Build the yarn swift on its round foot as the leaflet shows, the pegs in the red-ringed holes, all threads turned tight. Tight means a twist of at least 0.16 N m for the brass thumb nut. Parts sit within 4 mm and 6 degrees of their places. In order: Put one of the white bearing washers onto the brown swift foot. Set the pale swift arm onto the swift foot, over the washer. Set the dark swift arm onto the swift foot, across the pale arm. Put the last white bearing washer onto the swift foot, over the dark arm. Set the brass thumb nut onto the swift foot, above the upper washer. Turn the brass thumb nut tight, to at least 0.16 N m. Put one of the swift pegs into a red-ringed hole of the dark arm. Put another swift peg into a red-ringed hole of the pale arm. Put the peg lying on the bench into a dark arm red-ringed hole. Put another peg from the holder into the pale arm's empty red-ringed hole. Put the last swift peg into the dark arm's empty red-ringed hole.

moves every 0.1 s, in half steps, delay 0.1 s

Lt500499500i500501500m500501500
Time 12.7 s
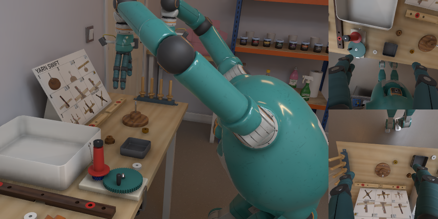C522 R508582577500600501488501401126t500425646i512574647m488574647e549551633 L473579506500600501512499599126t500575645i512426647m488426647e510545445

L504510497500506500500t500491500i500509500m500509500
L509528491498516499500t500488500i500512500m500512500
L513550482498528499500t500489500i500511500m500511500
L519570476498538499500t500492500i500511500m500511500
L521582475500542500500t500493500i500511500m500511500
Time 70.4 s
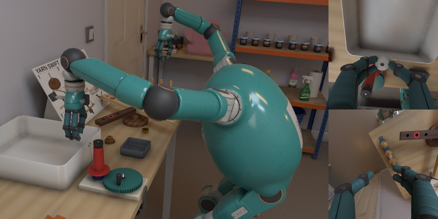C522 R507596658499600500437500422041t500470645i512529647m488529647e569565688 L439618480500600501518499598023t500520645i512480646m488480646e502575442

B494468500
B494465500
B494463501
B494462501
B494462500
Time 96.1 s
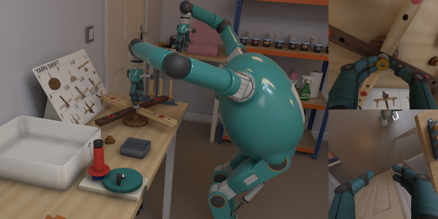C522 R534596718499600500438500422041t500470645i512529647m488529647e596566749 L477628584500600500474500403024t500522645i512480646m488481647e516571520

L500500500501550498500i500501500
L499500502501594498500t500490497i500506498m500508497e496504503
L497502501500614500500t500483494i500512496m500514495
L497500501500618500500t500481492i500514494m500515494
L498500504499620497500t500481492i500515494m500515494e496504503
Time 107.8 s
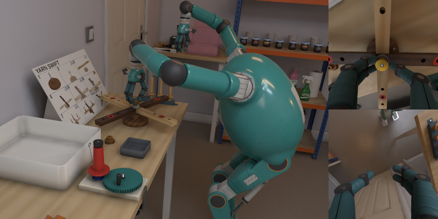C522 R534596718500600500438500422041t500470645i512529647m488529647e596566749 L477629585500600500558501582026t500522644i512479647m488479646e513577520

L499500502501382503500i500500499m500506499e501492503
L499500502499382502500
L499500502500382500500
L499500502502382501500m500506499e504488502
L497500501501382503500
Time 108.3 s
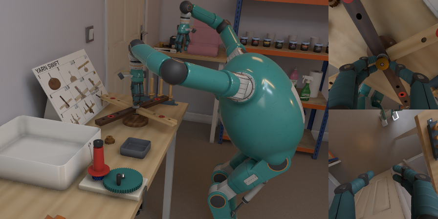C522 R534596717500600500438500422041t500470645i512529647m488529647e596566749 L477629585501600500454501589025t500522644i512478646m488481646e513576521

L497498501499382502500
L498500499499382502500
L498500499501382503500e504490500
L499500497501382503500m500503499
L499500497499382502500m500502499
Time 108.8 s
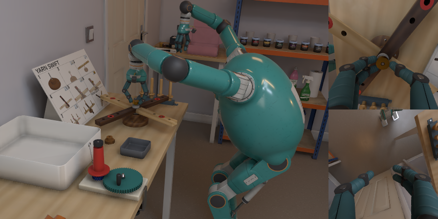C522 R534596718500600500438500422041t500470645i512529647m488529647e596566749 L477629585500600500400500500024t500522644i512478646m488483646e514574521

L499500497500382500500
L501500498500382500500t500499500m500501499e504488500
L502500496499382502500
L503500499499390502500m500501500
L503502499500430500500m500501500
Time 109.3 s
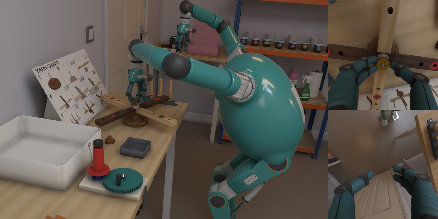C522 R534596718499600500438500422041t500470645i512529647m488529647e596566749 L477628585500600500444500417025t500523644i512479646m488482646e515571521

L500500500500474500500t500498500
Lm500501500
Lt500498500
Lt500502501i500503500m500499500
Lt500503501
L500500500500502500500i500504501
Li500504500
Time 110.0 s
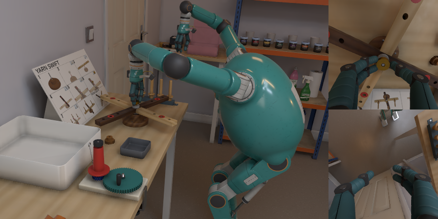C522 R534596718499600500438500422041t500470645i512529647m488529647e596566749 L477629585500600500472500404026t500524645i512481646m488481646e515571521

L500500500500504500500i500504500
Lt500495499i500503499m500503500
L501500498500510500500t500485495i500510496m500510497
L500500500500550500500t500477491i500517493m500517494
L498500499501592498500t500483493i500514494m500512495e500500500
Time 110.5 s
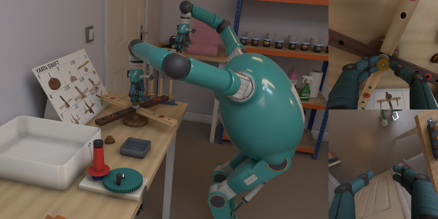C522 R534596718499600500438500422041t500470645i512529647m488529647e596566749 L477629585500600500464500407021t500521645i512483646m488483646e515571521

L497500501501614498500t500484494i500514495m500512496
L499500502500618500500
L498500504500618500500t500482493i500516494m500514495
L498500504501618498500t500480492i500518493m500516494
L498500504501618498500t500478490i500519492m500517493e496504503
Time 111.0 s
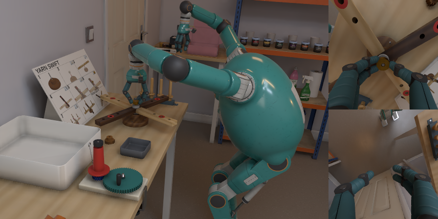C522 R534596717499600500438500422041t500470645i512529647m488529647e596566749 L477629585500600500401500484020t500520644i512483646m488484646e515573520

L500500504500618500500t500478490i500520492m500518493
L499500506500618500500
L499500506501618498500
L502500505501618498500
L502498505500618500500e499500502
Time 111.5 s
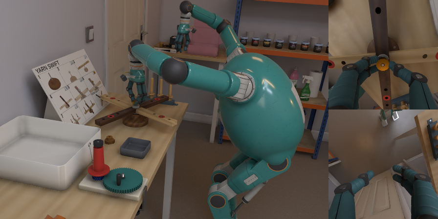C522 R534596717499600500438500422041t500470645i512529647m488529647e596566749 L477629585500600500440500580019t500519644i512483646m488483646e514575520

L502500505500618500500
L502500505501620498500
L502500505501620498500
L505500504501618498500
L505500504501618498500e498506499
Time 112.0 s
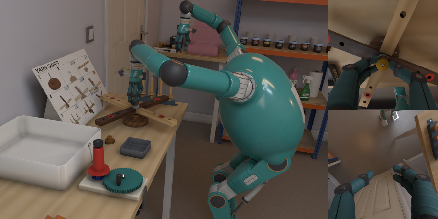C522 R534596717499600500438500422041t500470645i512529647m488529647e596566749 L477629585500600499544501590019t500519644i512483646m488483646e513577520

L503500504501618498500
L503500504501618498500
L504500502501618498500e500502500
L504500502499620497500
L504500502499620497500
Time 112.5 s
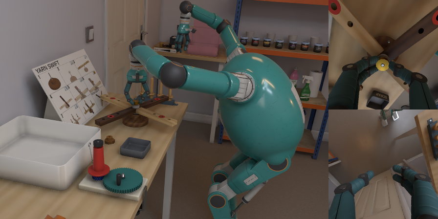C522 R534597717500600500438500422041t500470645i512529647m488529647e596566749 L478629585499600500600501503019t500519644i512483646m488483646e513579520

L502500501499618497500t500480491i500521491m500520491
L502500501501610498500
L502500501501570498500e500500500
L504498502499526497500
hold
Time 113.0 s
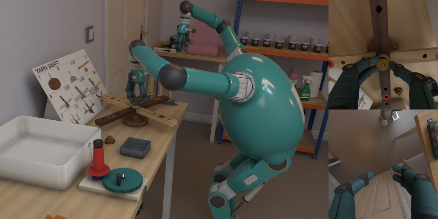C522 R534596718499600500438500422041t500470645i512529647m488529647e596566749 L477629584499600500568500426019t500520644i512483646m488483646e513581519

hold
L500500500500500500500
hold
Lt500478491i500520492m500518493
hold
Lt500487495i500512496m500511496
L504500500500498500500t500498499i500502499m500502499
Lt500501500i500499500m500499500
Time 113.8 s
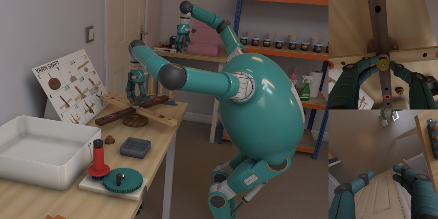C522 R534596718500600500438500422041t500470645i512529647m488529647e596566749 L477629585500600500567500426020t500520644i512484646m488484646e513581520

L504500502500498500500t500502500i500498500m500498500
L504500502500480500500t500503500i500498500m500498500
L504500502500436500500t500502500
L502500501500400500500t500501500
L502500501500386500500t500498500m500501499e502492501
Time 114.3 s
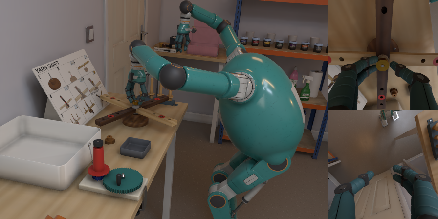C522 R534596718500600500438500422041t500470645i512529647m488529647e596566749 L478629585500600500582500442027t500524644i512480646m488479646e513581519

L501500503499382502500
L499498502499382502500m500503499
L499500502501382503500e501492503
L499500502501382503500m500504499
L500500500501384503500m500504499
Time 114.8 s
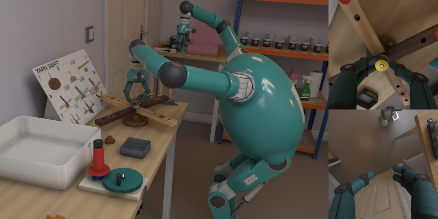C522 R534596718500600500438500422041t500470645i512529647m488529647e596566749 L478629585500600500589500545026t500522644i512480646m488478646e513579520

L500500500500384500500m500505499e502492501
L499500502500382500500i500501499
L498500504501382503500m500505499
L499500502501384503500e504488502
L499498502500384500500
